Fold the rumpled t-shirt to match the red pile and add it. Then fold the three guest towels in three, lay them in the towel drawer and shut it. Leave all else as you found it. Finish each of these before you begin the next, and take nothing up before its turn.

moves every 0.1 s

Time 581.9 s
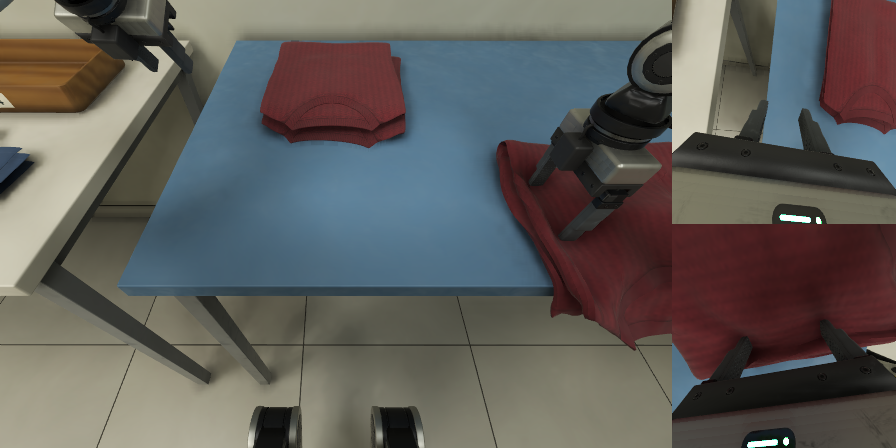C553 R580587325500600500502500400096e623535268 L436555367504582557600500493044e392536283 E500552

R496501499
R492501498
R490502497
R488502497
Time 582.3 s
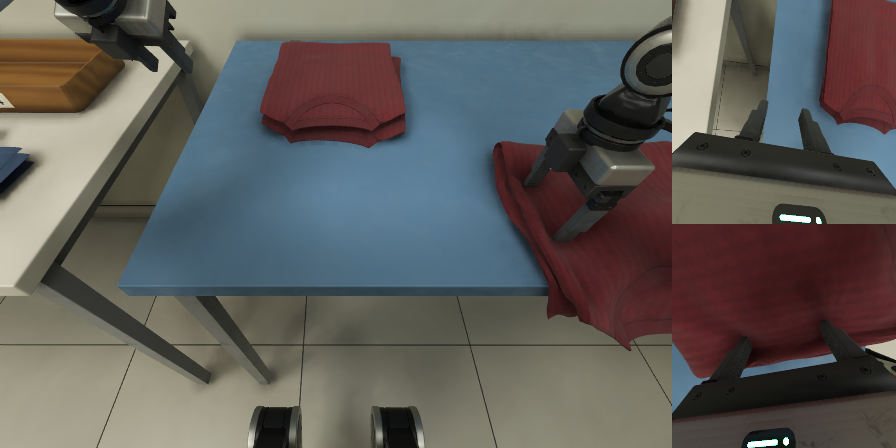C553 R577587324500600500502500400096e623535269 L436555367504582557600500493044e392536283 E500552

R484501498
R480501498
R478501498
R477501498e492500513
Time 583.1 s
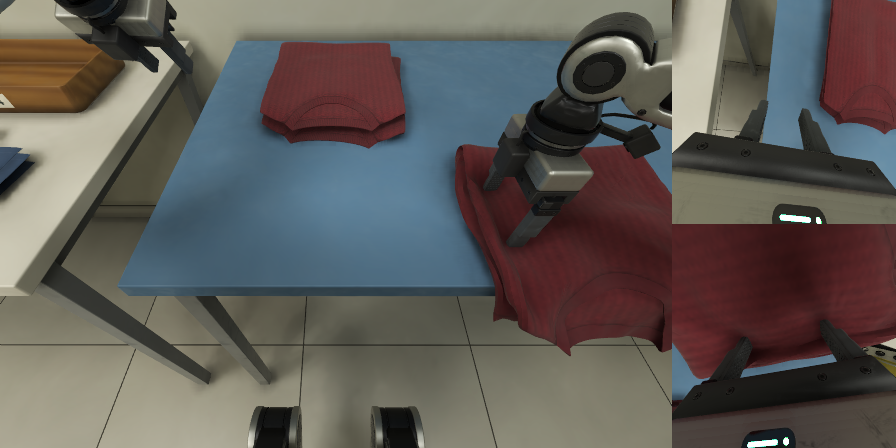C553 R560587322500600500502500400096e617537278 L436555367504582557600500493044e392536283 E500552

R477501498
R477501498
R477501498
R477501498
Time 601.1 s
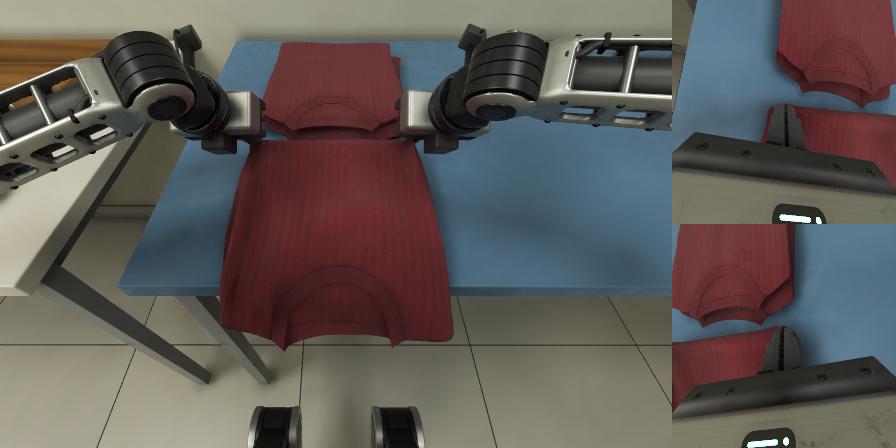C553 R529577355482576563598513513004e604527292 L466578354517576563599486490002e396550283 E500552

hold
hold
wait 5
R501492505502500500500 L499492505502500500500
R501483510503500500500 L499483510503500500500
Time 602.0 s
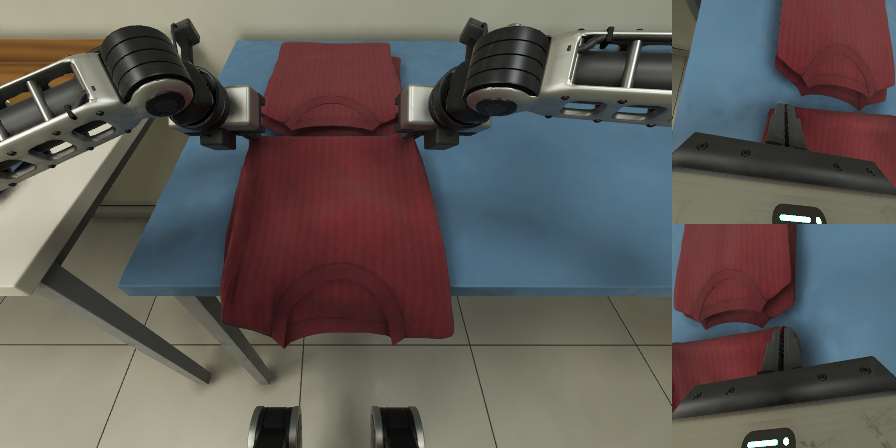C553 R529575357482574564598513513004e604526292 L466575356517574565599487490002e396549283 E500552

R501480511504500500500 L499480511503500500500
R500481511504500500500 L498481511504500500500
R500481511504500500500 L498481511504500500500
R501482512504500500500 L498482512504500500500
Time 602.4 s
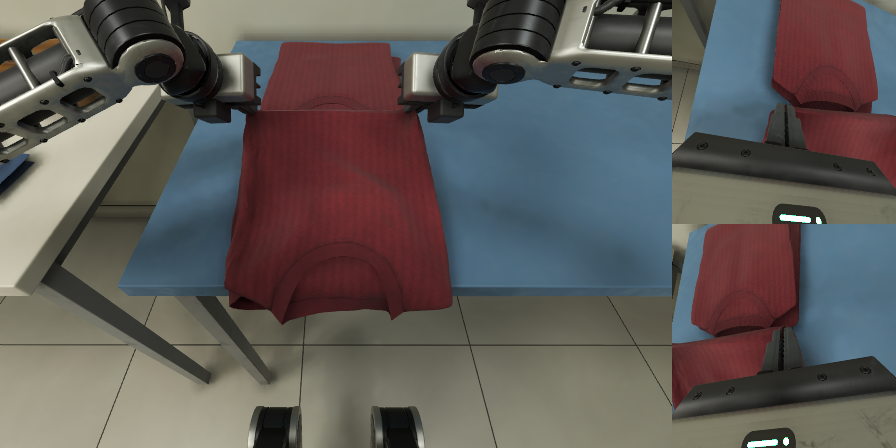C553 R529566362481571568598512514004e604523292 L465566360517571569599487489002e397546285 E500552

R501488518504500500500 L499488518504499500500
R500493524504500500500 L500494524504499500500
R500496526504500500500 L500496527504500500500
R500496526504500500500 L499496526505500500500
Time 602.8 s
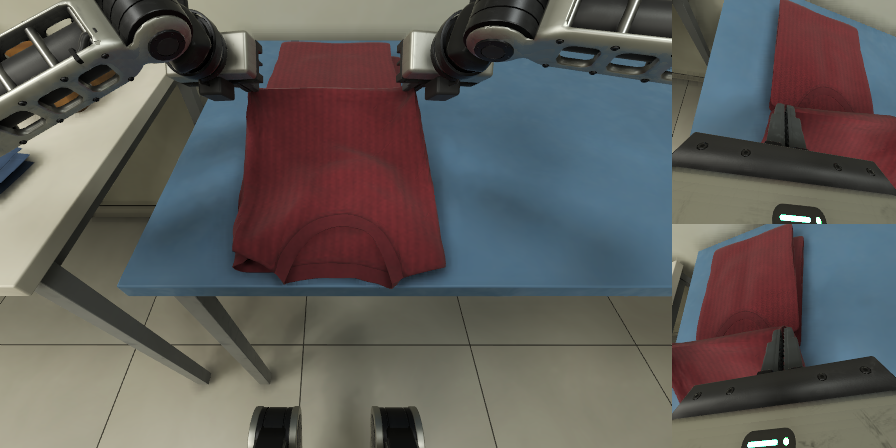C553 R529563372481566572598512515004e601523294 L465563371516566573599488489002e400545288 E500552

R500496526504500500500 L499496526505500500500
R501497527505501500500 L500496526504500500500
R501497527505501500500 L500496526504500500500
R500496524504500500500 L500497524504500500500
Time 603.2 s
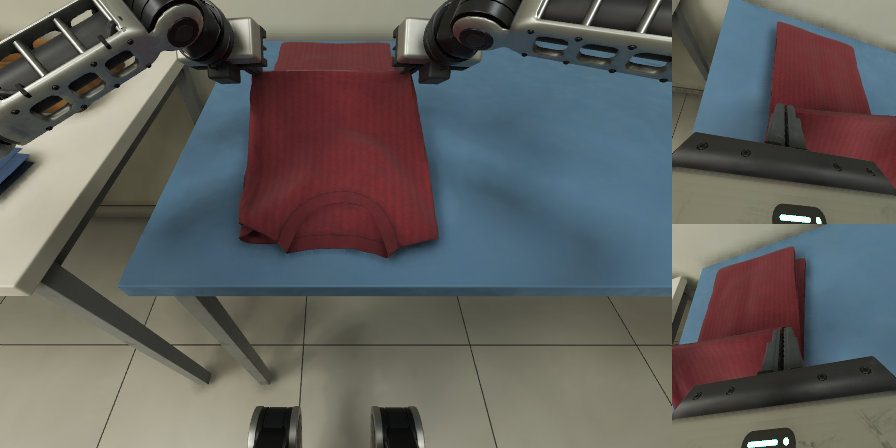C553 R529562384482562577598511515004e596524297 L464562383517562577599489488002e404545291 E500552

R501497514 L499498515
R501499504
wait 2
R500500500
hold
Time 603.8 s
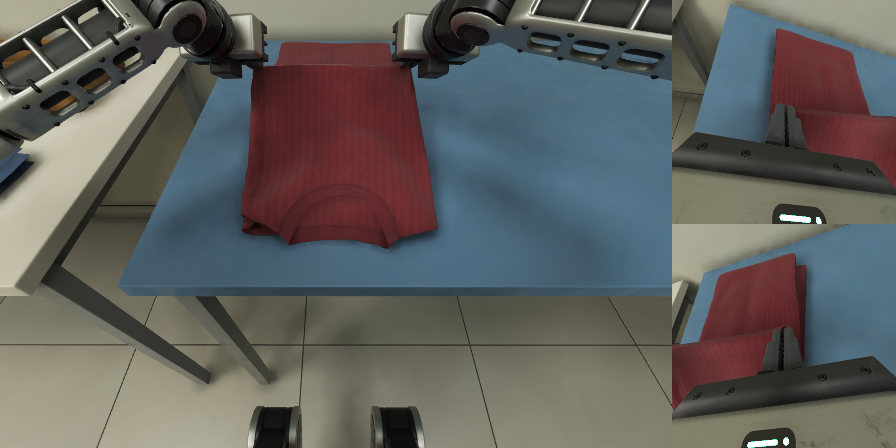C553 R529561386481561577598511515004e595525298 L464561385517561578599489488002e406545292 E500552

hold
hold
R500500511502500500500 L500500511502500500500
R500501522503500500500e489499506 L500500522503500500500
R500502526503500500500 L501501526504500500500
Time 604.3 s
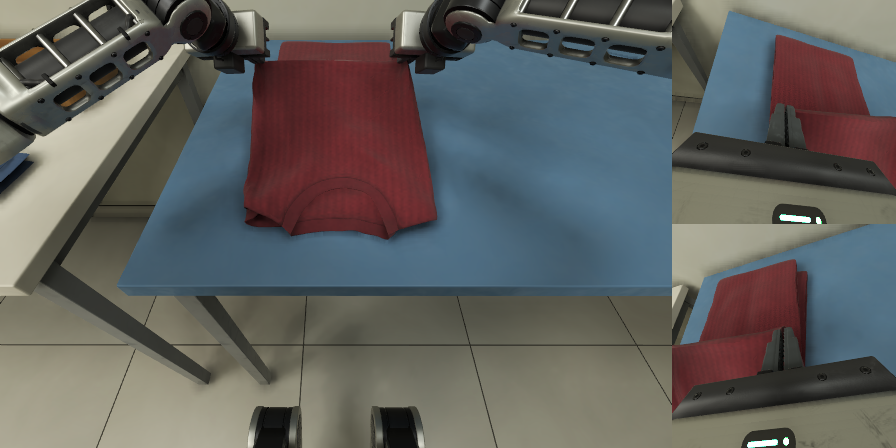C553 R528561393481559579598510515004e592524299 L464561391517559579599489487002e408545294 E500552

R501500525504500500500 L500501525504500500500
R501501525504500500500 L500501525504500501500
R500501525504500500500 L500501525504500500500
R500501525504500500500 L500501525504499500500
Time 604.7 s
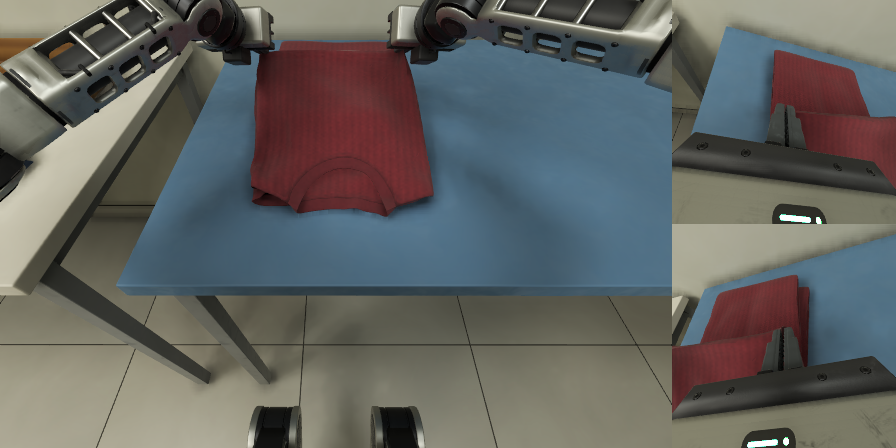C553 R528562404481554582598510516004e585526303 L464562403516554582599490487002e415545298 E500552

R501501525504500500500 L499500525504499500500
R501501525504501500500 L500500525504500500500
R500501525504501500500 L500501525503500500500
R500501525503500499500 L500501525503500500500
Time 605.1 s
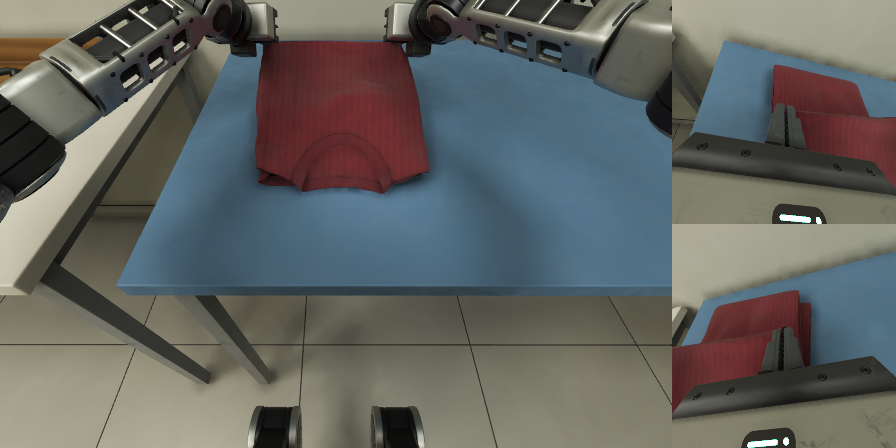C553 R528562415481550585598509516004e576529306 L464562414516550585599491486002e424543301 E500552

R501501523503500499500 L500501523504500500500
R501500514 L499501514
hold
R500499501
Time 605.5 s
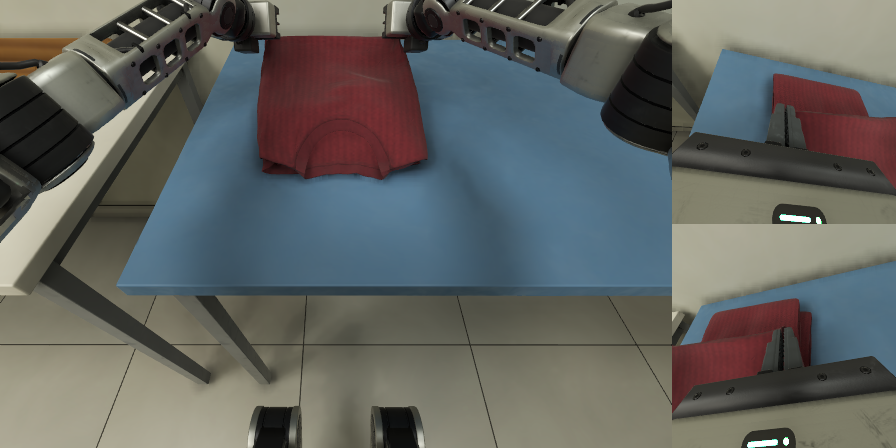C553 R528562420481548586598508517004e568531308 L464562419516548586599491486002e431542304 E500552

L500499500
hold
hold
L500500500
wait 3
R496500498 L496500501
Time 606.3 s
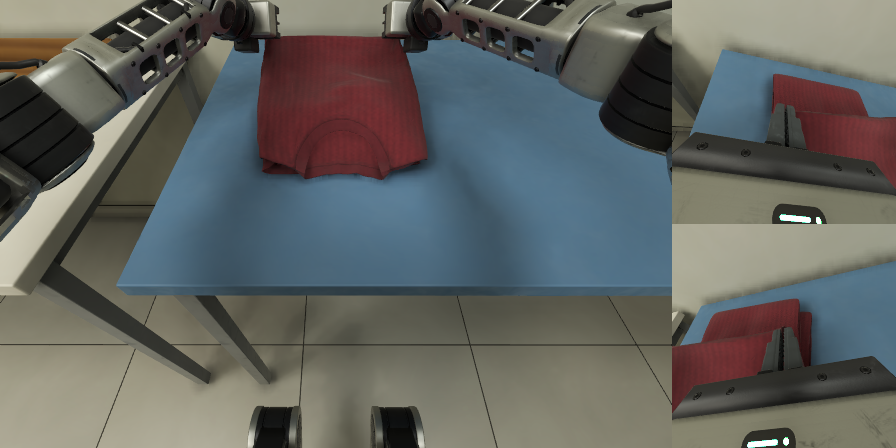C553 R528562420481548586598508517004e568531308 L464562419516548586599491486002e431541304 E500552

R492500496 L492500502
R490499496501500500500 L489500503
R491499497 L490500503
R494500498 L494500502
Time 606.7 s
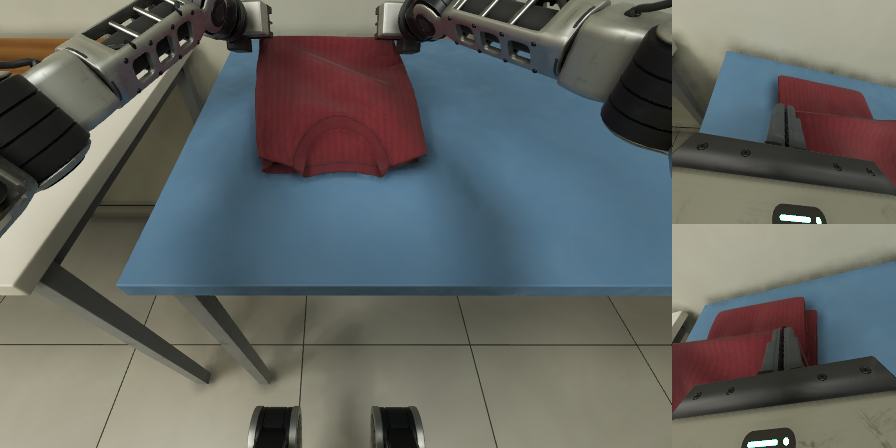C553 R524562418481547586598508517004e568530308 L460562420517548586599491486002e430541303 E500552

hold
hold
hold
B502500500
B511500500
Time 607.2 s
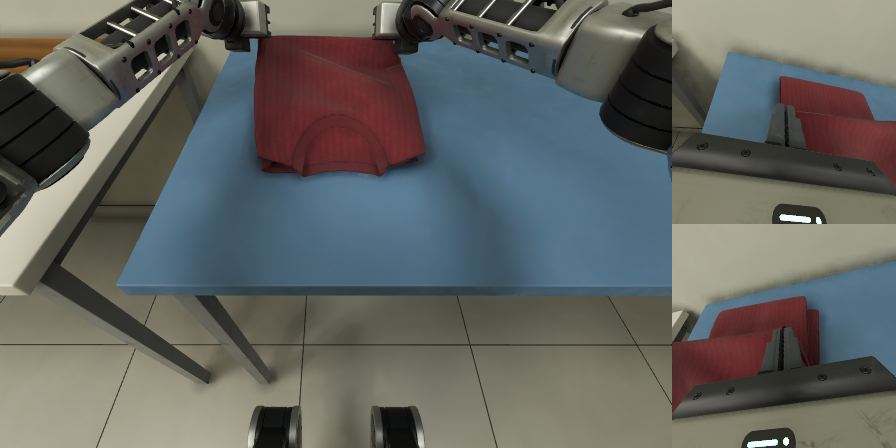C552 R524562418481547586598508517004e568530308 L460562420516548586599491486002e430541304 E500552

B525500500
R500502502499500500500 L499502502 B540500500
B549500500
R500501501 B549500500
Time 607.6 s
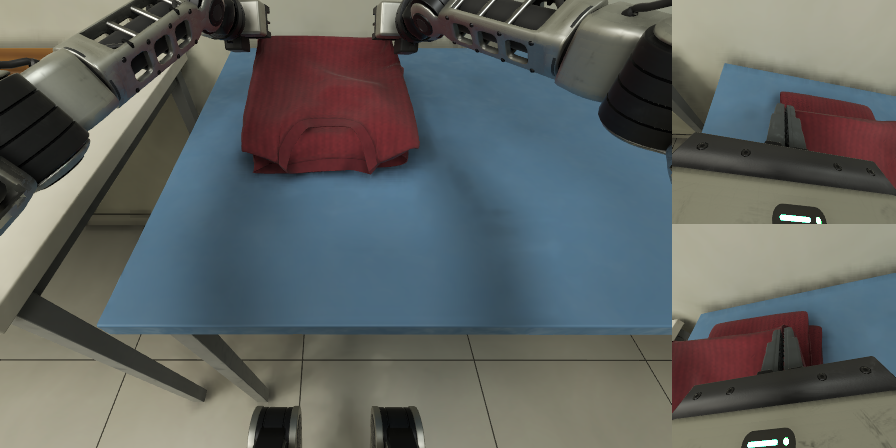C553 R524562418481548586598509517004e568530308 L459562420516548586599491486002e430541303 E500552

B542500500
B529500500
B512500500
hold
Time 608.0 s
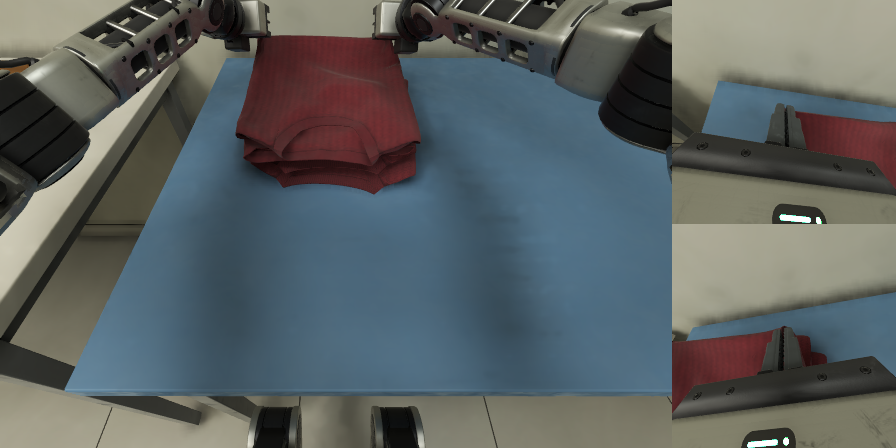C553 R524563418481548586598508517004e568530307 L459563420516548586599491486002e430541303 E500552

hold
hold
hold
hold
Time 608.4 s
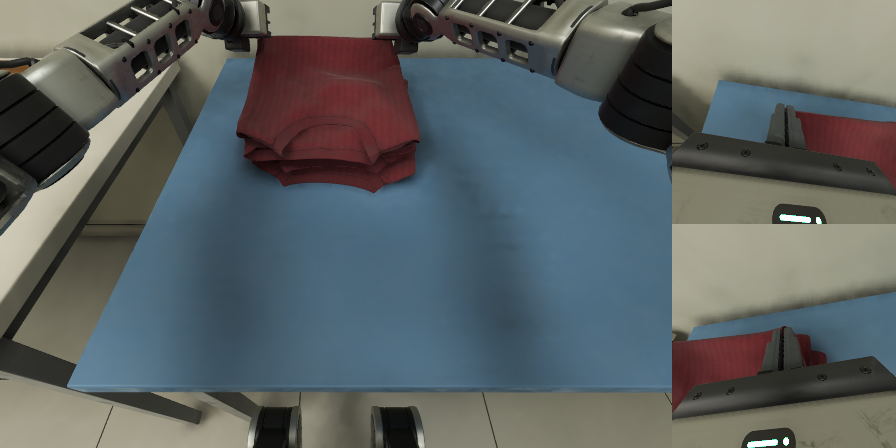C553 R524562418481548586598508517004e568530308 L460562420516548586599491486002e430541304 E500552

hold
hold
R507509509500502499500 L507509504500498501500
R513517517500503498500 L513517508500496502500
R511518514 L511517507
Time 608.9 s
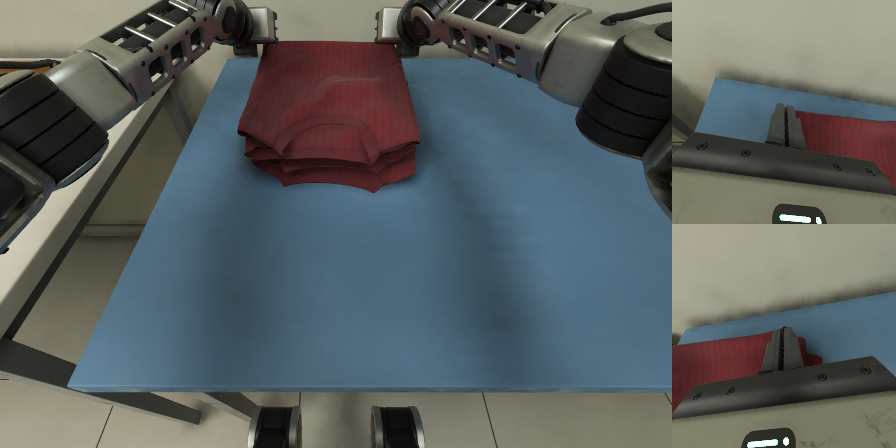C553 R526566422484548586599507515004e562533308 L462566422513548587599493489002e436541305 E500552

R507513506 L505512503
R504510502501501500500 L502511501
R504510502 L502511502
R503507502 L502507501
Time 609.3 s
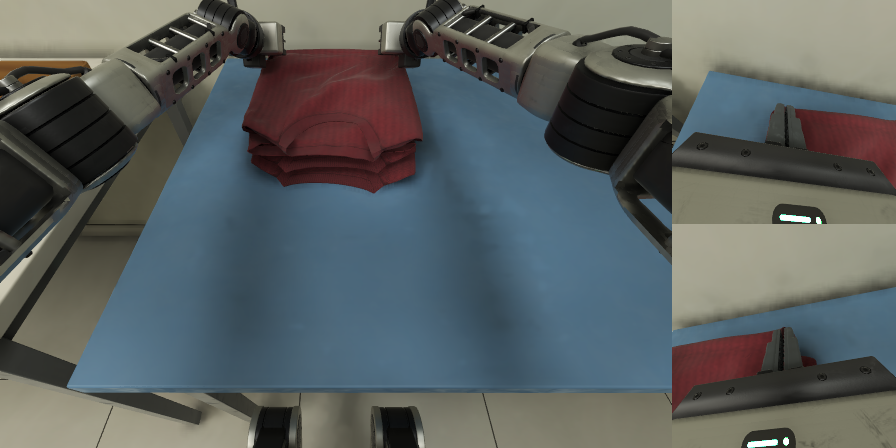C553 R529571424484548586599507514004e559536308 L464571423513548587599493489002e441542305 E500552

hold
hold
hold
hold
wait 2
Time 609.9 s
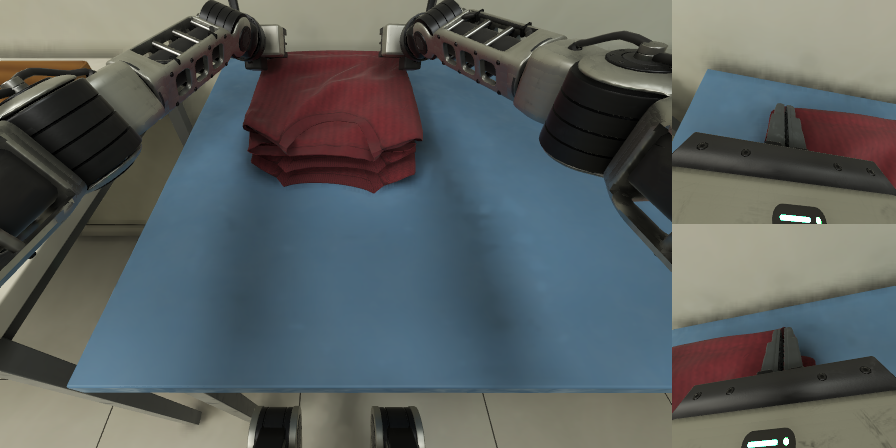C553 R529572424484548586599507514004e558537308 L464572423513548587599493489002e441542305 E500552

R501500500500500500510 L500500501500500500510
R501500500500500500505 L500499501500500500507
R500499501 L500498500500500500514
R499498501500500500509
